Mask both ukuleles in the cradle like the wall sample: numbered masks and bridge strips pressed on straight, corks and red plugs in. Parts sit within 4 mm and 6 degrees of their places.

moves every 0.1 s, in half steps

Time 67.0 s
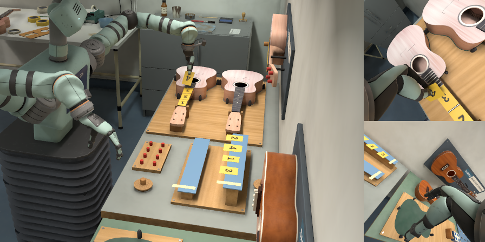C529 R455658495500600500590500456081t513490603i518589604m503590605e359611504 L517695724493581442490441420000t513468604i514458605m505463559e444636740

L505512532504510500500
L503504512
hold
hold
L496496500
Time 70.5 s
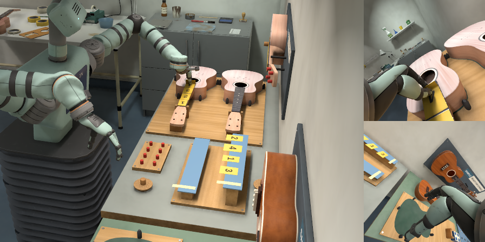C529 R455658494500600500590500456081t513490603i518589604m503590605e359611504 L518708728524596515495517402000t513467604i514456606m505463559e451639737

Lt500501500
hold
hold
L498506504i498484502
L498506502
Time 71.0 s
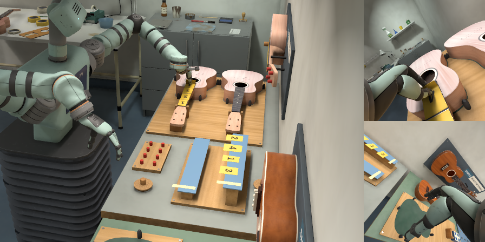C529 R455658494500600500590500456081t513490603i518589604m503590605e359611504 L518708728524596515495517402000t513467604i513453606m505463559e451639737

Li498484502
L496506502i498485500
Li498485500
Li498485499
hold
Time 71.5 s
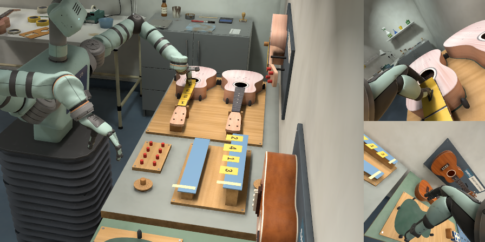C529 R455658494500600500590500456081t513490603i518589604m503590605e359611504 L518709728524596515495517402004t513465603i511433608m505463559e451640737

Li498486497
hold
hold
hold
L499498508
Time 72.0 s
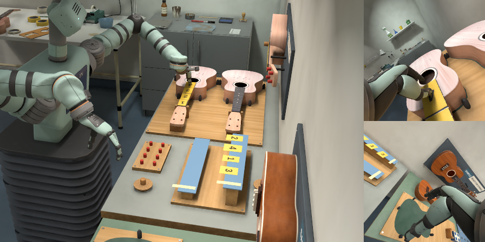C529 R455658494500600500590500456081t513490603i518589604m503590605e359611504 L518708728524596515495517402010t513466604i510423607m505463559e451640737

L499490514
L500490526
L501494536i503494499
L498502526i505493499
L499510508i506494499
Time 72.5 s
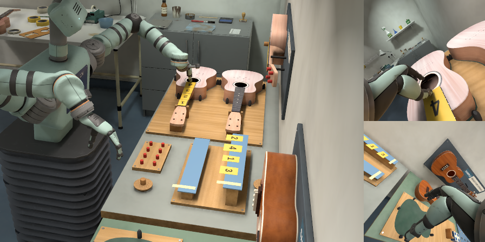C529 R455658495500600500590500456081t513490603i518589604m503590605e359611504 L519708734524596515495516401013t513468604i511420606m505463559e449639738

L502508498i505496499
L505506494
L515506489i501496499
L520504480
L511502465i500497499
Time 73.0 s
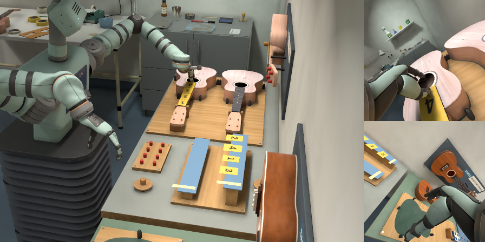C529 R455658495500600500590500456081t513490603i518589604m503590605e359611504 L521709731524596515495516401010t512463603i517416606m505463559e452640737

L498502452
L492502450
L486500457
L475500470
L469500487
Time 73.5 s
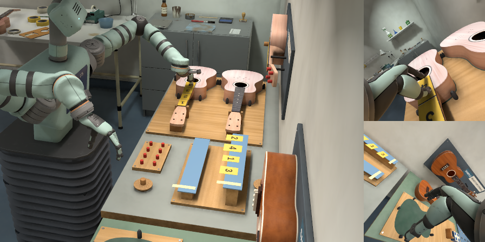C529 R455658495500600500590500456081t513490603i518589604m503590605e359611504 L519709720524596515495517402009t514463603i517418606m505463559e456641734

L474490504
L484482523
L489486557
L488496579i501496499
L493508561
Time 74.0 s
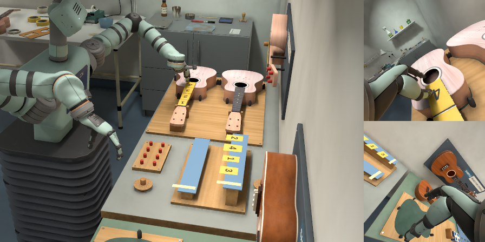C529 R455658495500600500590500456081t513490603i518589604m503590605e359611504 L515707731524596515495516401015t513468604i517417606m505463559e447638739

L498514530i501497499
L498510504
L497506486
L495504468
L492502450
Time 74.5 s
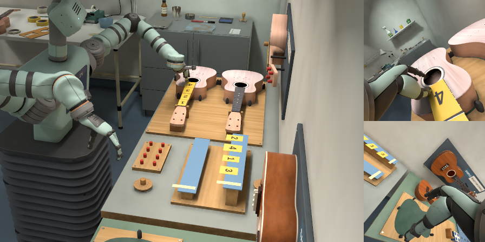C529 R455658495500600500590500456081t513490603i518589604m503590605e359611504 L514709731524596515495516401011t514463603i518414605m505463559e448639739

L489502443i500501500
L489500445e529496482
L493488464e517488487
L497472482
L501450484
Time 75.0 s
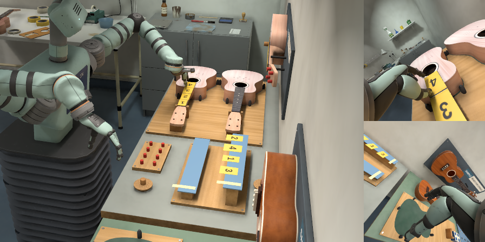C529 R455658495500600500590500456081t513490603i518589604m503590605e359611504 L513706720524596515495516401015t513467604i518415605m505463559e452637736

L504436476
L504446476
L504464480
L503480490
hold
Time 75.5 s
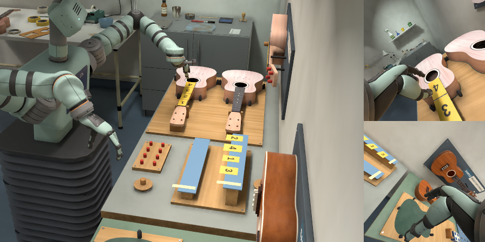C529 R455658495500600500590500456081t513490603i518589604m503590605e359611504 L514695715524596515495516401016t513468604i518415605m505463559e452634735

hold
hold
B501500499
B507502489
B518506473
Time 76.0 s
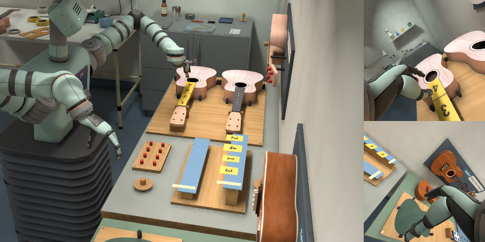C529 R453658494501600500589499455081t513490603i518589604m503590605e359611505 L516695714524596514494516402016t513468604i518415605m505463559e455634734

B529510456
B537512445
B539513441
B536512446
B528509457
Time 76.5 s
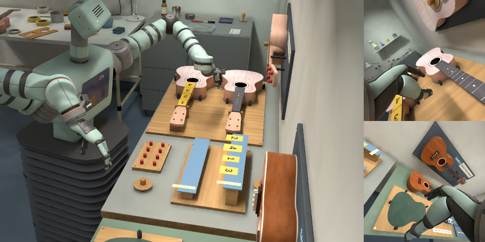C529 R450658484500600500579500438081t513490603i518589604m503590605e357611513 L553696687525596510475516405016t513468604i518415605m505463559e495634719

B516505474
hold
hold
hold
hold
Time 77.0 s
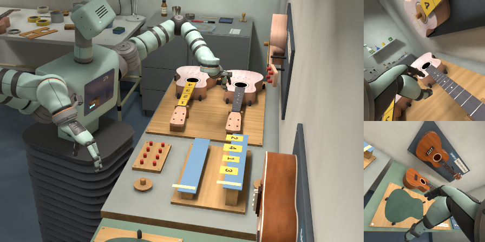C529 R445657482501600500576499435081t513490603i518589604m503590605e355611516 L557694680527596508471516406016t513468604i518415605m505463559e503634715

hold
hold
hold
hold
L491496491496496498500t500508500i495504500m500500504
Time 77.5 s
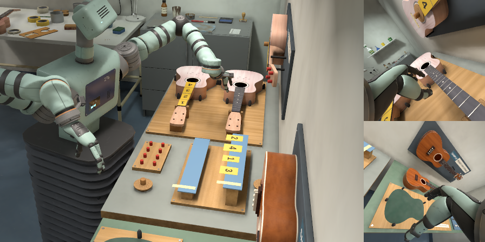C529 R446658482500600500576500435081t513490603i518589604m503590605e356611515 L559695680526596508471516406016t513468604i518415605m505463559e504634714

L492498475492490499500t500511500i495510500
L490498453486484497500i496514500
L486498433482478495500t500505500i499512500
L484498423479472494500i500512500e534494451
L482496421477472494500i500512500e532492449
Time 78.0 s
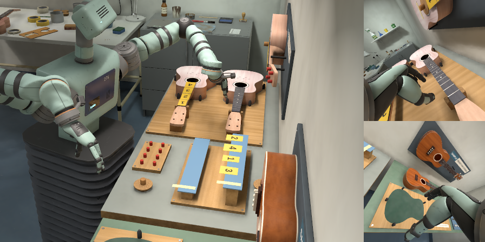C529 R446658482500600500576500435081t513490603i518589604m503590605e356611515 L556695666529596500488504401018t513478604i513432605m505463562e510634706

L480496423475472494500i500506500e528500454
L480498423475472494500t501490498i501508499m500500499e526506456
R498498502 L482498423476472496500t500501500i500502500m499500500
L482498423476474496500t500496499i500507499m499500500
L482498423477474494500t501486495i502518495m500500498
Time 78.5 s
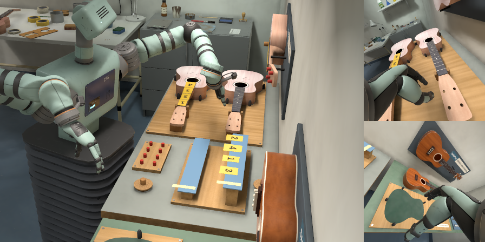C529 R446658481500600500576500435081t513490603i518589604m503590605e356611515 L551695643536592487514481403010t513475604i513442605m505464562e517636693

L482498423477472494500t500499500i500502500m501500500
L480498423475472494500t500507501i499495501
L480498423475474494500t499511503
L482500423475474494500i499496501m500500501
L482500423475472494500
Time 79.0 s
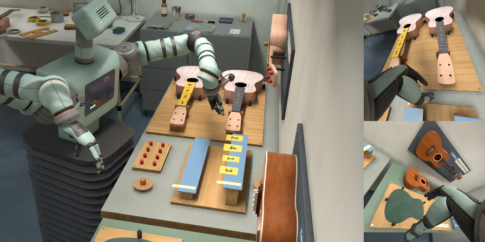C529 R446658481500600500576500435081t513490603i518589604m503590605e356611515 L546695621546586479536460416011t513477604i513443605m506464562e523642680

L482498421475472494500
L482498421475474494500e510540447
L482498423477474494500
L480498423477472494500
L480500423475472494500e500522448
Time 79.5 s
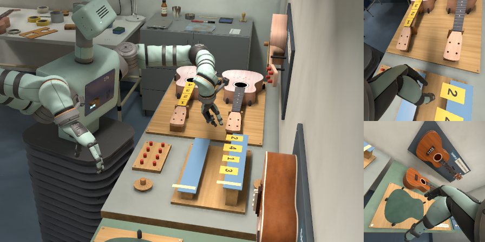C529 R446658481500600500576500435081t513490603i518589604m503590605e356611515 L542695601556579475552443436012t512478605i513443605m506464562e525652665

L482500423475474494500
L482498423475474494500
L482500423475472494500e493518444
L486508427477472490500e492514447
L490520433479472488500e490514449
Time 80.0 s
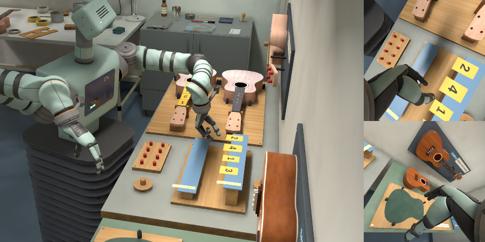C529 R446658481500600500576500435081t513490603i518589604m503590605e356611515 L538696579567570475562429466012t512478605i513443605m506464562e523656650

L500540446483474485500e488514455
L507552459489476483500e487512461
L508544475493482485500e489508469
L507528485495488490500e492502479
L504512496498494494500e497500488
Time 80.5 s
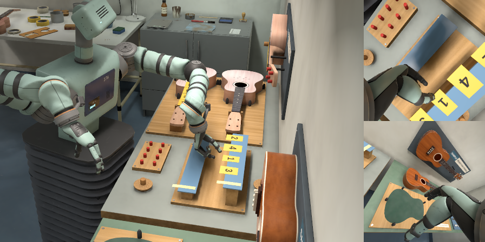C529 R446658481500600500576500435081t513490603i518589604m503590605e356611515 L539707567580558484557419488012t512478605i513443605m506464562e520659640

L500502502e500500496
hold
hold
L506498502t500496500i500503500
L514500499t500494500i500505500
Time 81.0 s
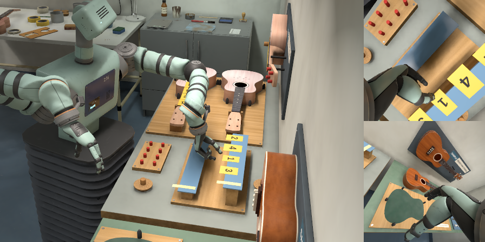C529 R446658481500600500576500435081t513490603i518589604m503590605e356611515 L540708566581557485556418489012t513478605i513443605m506464562e520658640

L522502496t500494500i500505500
L528502496t500494500i500506500
L524500496t500495500i501506500
L516498499t500495500i501506500
L508498501t500495500i501506500
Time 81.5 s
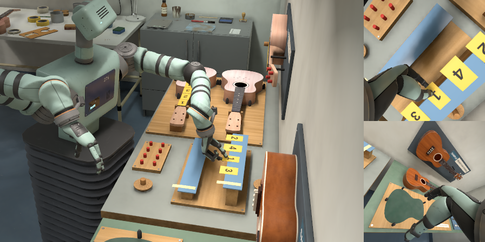C529 R446658481500600500576500435081t513490603i518589604m503590605e356611515 L546709565581557485556418489000t513470605i513451606m506464562e519659638

Lt500495500i501506500
Lt500497499i500503499
Lt500496498i500504498m500500498
Li500502499
L500496504i500500499m500500497
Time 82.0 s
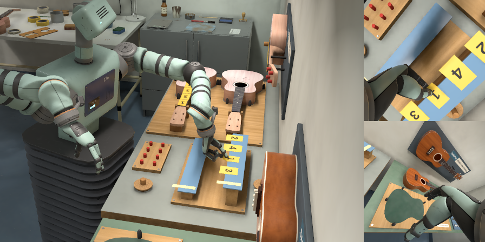C529 R446658481500600500576500435081t513490603i518589604m503590605e356611515 L546709565581557485556418489000t512468605i514458605m506463562e519659638

L500486502i500499500
L500472504t501495499m500500498
L501454514500506500500
L502442528500514500500
L506442552500522502500
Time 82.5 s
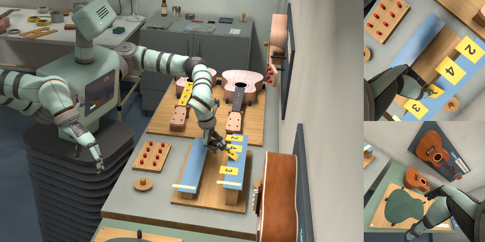C529 R446658481500600500576500435081t513490603i518589604m503590605e356611515 L547702566580557482556418487000t512468605i514458605m506463559e521654642

L510450571502530502500
L513466583504534504500
L517482587506536505500
L519492589508536505500
L519496589508534505500
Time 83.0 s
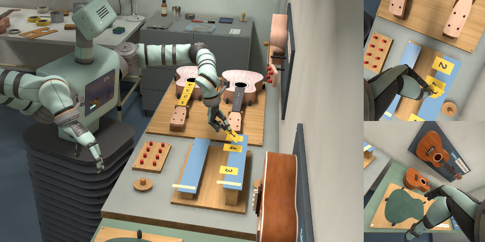C529 R446658481500600500576500435081t513490603i518589604m503590605e356611515 L551693588568561459550421466000t513468605i514458605m506463559e525648667

L519496587508534505500
L519496587508534505500
L519496587508534505500
L519496587508534505500
L519496587508536505500
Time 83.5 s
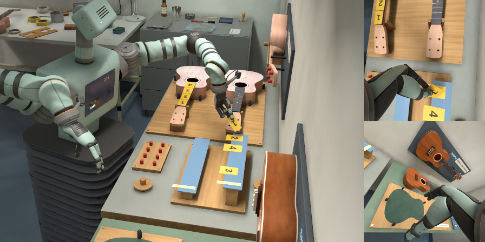C529 R446658482500600500576500435081t513490603i518589604m503590605e356611515 L556693611549567445539426445000t513468605i514458605m506463559e521645689

L519496587508536505500
L519496585508534505500
L519496585508534505500
L519496585508536505500
L519496585508536505500
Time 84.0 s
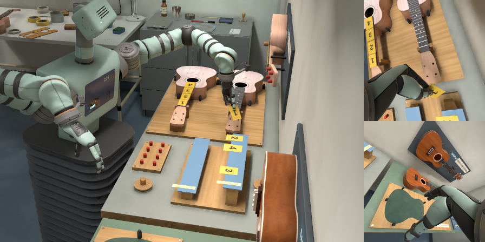C529 R446658482500600500576500435081t513490603i518589604m503590605e356611515 L560693631528573438524432431000t513468605i514458605m506463559e513641704

L517496585508534505500
L519496583508534503500
L519496583508536503500
L519500583510536503500
L518506577510534503500
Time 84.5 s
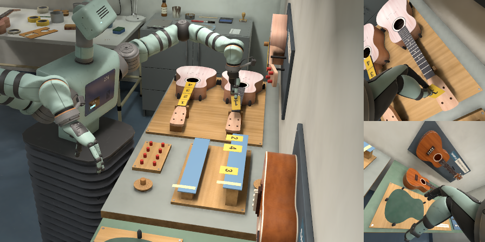C529 R446658482500600500576500435081t513490603i518589604m503590605e356611515 L565693654504578438502438422000t513468605i514458605m506463559e507638712

L516512569508532501500
L510514551506524500500
L505510532504514500500
L501504516502508500500
hold
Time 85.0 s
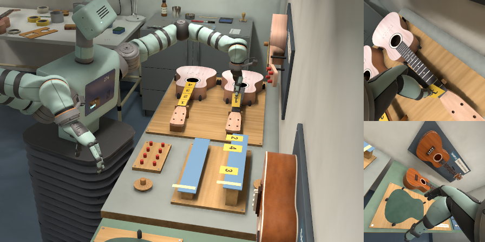C529 R446658482500600500576500435081t513490603i518589604m503590605e356611515 L568697669489582443484442420000t513468605i514458605m506463559e506639714

hold
hold
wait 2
L498496498
L498496496
hold
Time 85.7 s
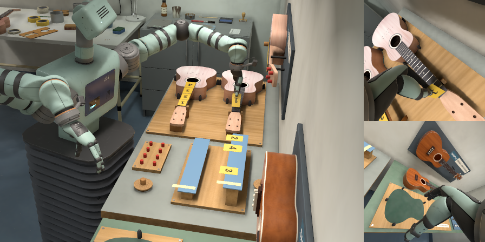C529 R446658482500600500576500435081t513490603i518589604m503590605e356611515 L568697668489582443484442420000t513467605i514458605m506463559e506639714

Lt502495498i500499499
hold
L498498500502498500500
L498500498504494502500
L498504494508490505500
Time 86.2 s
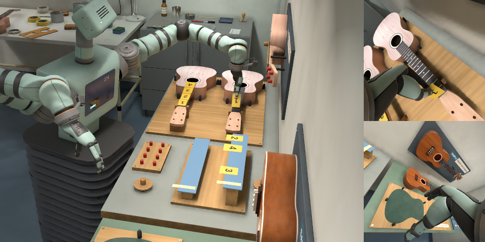C529 R446658482500600500576500435081t513490603i518589604m503590605e356611515 L568697668490582444486443419000t513467604i514458605m506463559e506639713

L501510490517486509500
L501516490523484510500
L502520498524490504500
L501520510526496498500
L499518510530500494500
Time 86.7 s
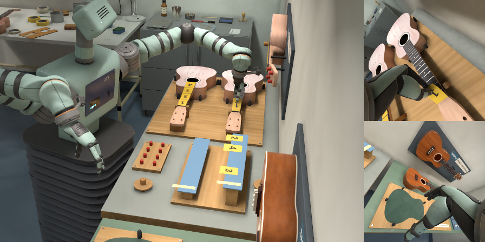C529 R446658481500600500576500435081t513490603i518589604m503590605e356611515 L569702668490590459497458409000t513467604i514458605m506463559e512640706

L496514504534500493500
L498512498536500493500
L498510496538500493500
L498510494538500493500
L498508494536500493500
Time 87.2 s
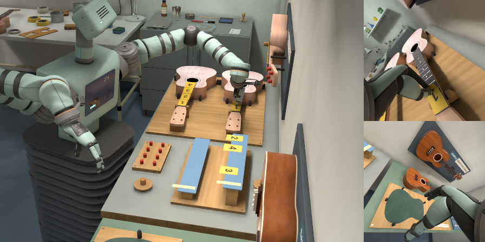C529 R446658482500600500576500435081t513490603i518589604m503590605e356611515 L569706669496599490496490401000t513467604i514458605m506463559e517640697

L496508494536500493500
L496508494534500493500
L498506494528500494500e514496453
L498506498520500496500
L498506500510500499500
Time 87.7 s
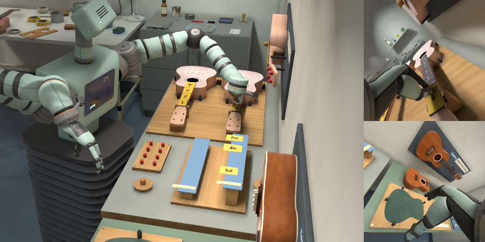C529 R446658481500600500576500435081t513490603i518589604m503590605e356611515 L569708668503598521496521402000t513467604i514458605m506463559e521639685

hold
hold
hold
Lt500501500i500499500
Lt500501500
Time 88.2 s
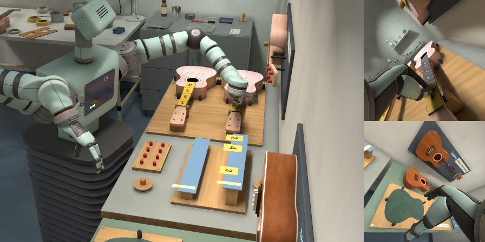C529 R446658481500600500576500435081t513490603i518589604m503590605e356611515 L569708668503597522496523403000t513466604i514457605m506463559e521639684

Li499498500
Li500498501
hold
Li500497501
Li500497501
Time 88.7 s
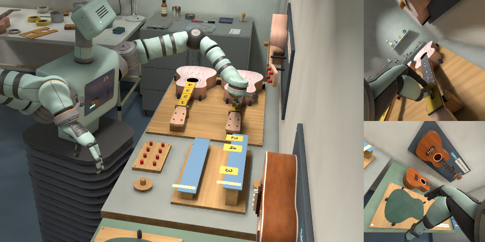C529 R446658481500600500576500435081t513490603i518589604m503590605e356611515 L569708668503597522496522403000t513466604i514455606m506463559e521639684

hold
hold
hold
hold
Li499484502
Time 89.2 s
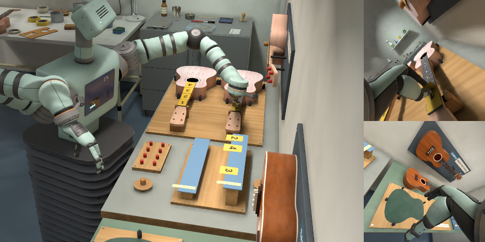C529 R446658481500600500576500435081t513490603i518589604m503590605e356611515 L569708668503597522496522403000t513466603i514453607m506463559e521639684

L498504502i500484502
L498504500i501484501
Li500483499
Li499484498
Li498485498
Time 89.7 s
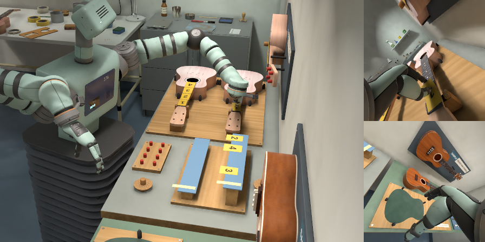C529 R446658481500600500576500435081t513490603i518589604m503590605e356611515 L569709668503597522496522403004t513463603i514431608m506463559e521639684

Li498486497
Li499490498
hold
hold
hold
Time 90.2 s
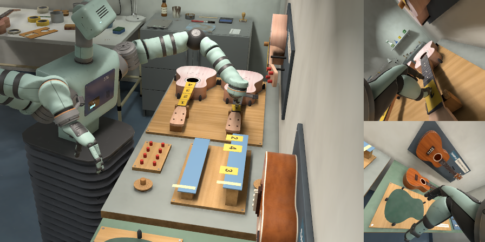C529 R446658481500600500576500435081t513490603i518589604m503590605e356611515 L569709667503597522496522403011t513464603i512418606m506463559e521639684

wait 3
L500494506
L501486512
L500486522
L500492528i503498500
L500504520i504498500
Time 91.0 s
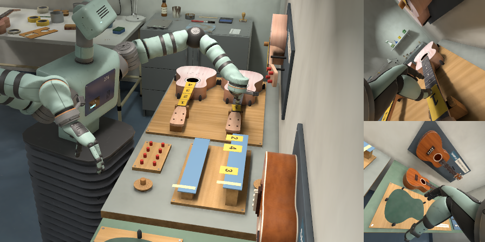C529 R446658482500600500576500435081t513490603i518589604m503590605e356611515 L569707671503598522496522403014t513467604i513417606m506463559e520638687

L498514506i504498500
L502512498
L506504496
L511502489
L514502481
